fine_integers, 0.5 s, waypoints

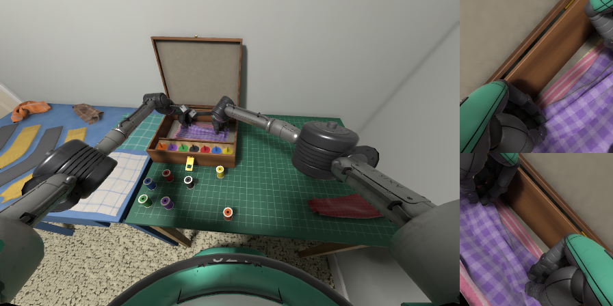R 640 61 38, -3 2 -100, 98 18 -2, 0, tips 15 39 125, 21 52 126, 4 50 125, -12 47 122, -28 49 109. L 683 212 35, -3 -1 -100, -93 36 2, 0, tips 16 -43 123, 21 -57 125, 5 -55 124, -13 -51 122, -28 -53 109. Base. Head 0 48. Camera 108 0 550, 61 0 -79, 0 -100 0
64027,6091,3799,-19900,-23827,16,0,1530,3889,12451,2083,5225,12619,401,5033,12508,-1241,4655,12158,-2765,4878,10893,68343,21238,3454,17549,-25642,-97,0,1621,-4276,12305,2128,-5685,12496,451,-5510,12427,-1252,-5106,12182,-2774,-5338,10931,0,0,0,-4,8395

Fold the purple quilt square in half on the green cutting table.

63674,6130,3818,-19899,-23829,19,0,1620,4867,12161,2035,4520,12344,432,4893,12452,-1241,4649,12159,-2758,4874,10894,67727,21396,3499,17619,-25504,-166,0,1612,-4639,12184,2047,-5396,12363,453,-5465,12433,-1253,-5100,12183,-2767,-5335,10932,-6,27,6,-8,8394
